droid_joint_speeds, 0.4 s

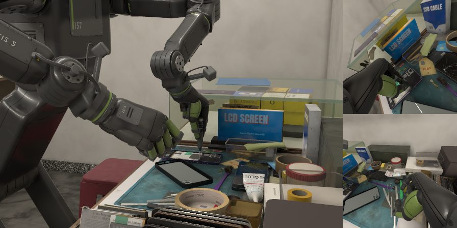R joints 105 86 -145 124 31 -6 92, 370 -243 135, 0 65 -76, 100 0 0, 16, tips 17 25 107, 17 69 108, 6 44 74, -10 40 66, -21 39 59. L joints 87 3 -120 101 -105 99 -1, 383 59 85, 7 1 -100, -25 -97 -2, 2, tips 17 -34 124, 16 -56 126, 6 -45 62, -10 -44 55, -20 -38 54. Torso joints 450. Base. Camera 609 -901 349, -29 93 -21, 95 30 -1

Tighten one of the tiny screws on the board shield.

[0.00, 0.00, 0.00, 0.00, 0.00, 0.00, 0.00, 0.83, 0.000, 0.000, 0.000, 0.000, 0.000, 0.000, 0.000, 0.000, 0.000, 0.000, 0.000, 0.000, 0.000, 0.000, 0.000, 0.08, 0.03, -0.12, 0.22, -0.27, -0.12, -0.23, 1.00, 0.000, 0.000, 0.000, 0.000, 0.000, 0.000, 0.000, 0.000, 0.000, 0.000, 0.000, 0.000, 0.000, 0.000, 0.000, 0.000, 0.000, 0.000, 0.000]
